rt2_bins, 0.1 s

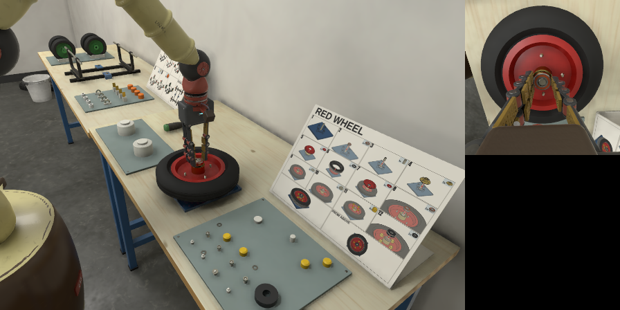R 530 264 100, 0 0 -100, 92 38 0, 33. Base. Camera 461 -579 612, 18 84 -52, 98 -19 3

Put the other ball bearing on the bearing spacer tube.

0 128 128 126 128 128 128 206 128 128 128
